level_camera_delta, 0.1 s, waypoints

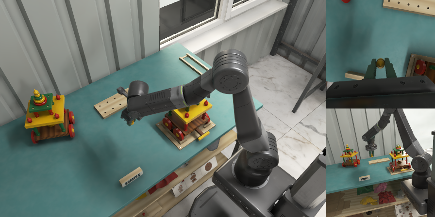R -140 934 729, -21 97 15, 59 0 80, 21. Base. Camera 1131, 0 76 65, 100 0 0

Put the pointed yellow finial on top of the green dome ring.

R520491511500504500490 B500500500
